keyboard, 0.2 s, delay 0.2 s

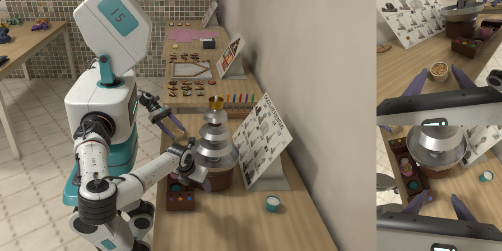R 36 779 867, 25 87 44, 87 0 -49, 80. L -54 873 1383, 68 50 -53, -62 0 -79, 80. Base. Camera 910, 0 51 86, 100 0 0

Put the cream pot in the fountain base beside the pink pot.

L> x35
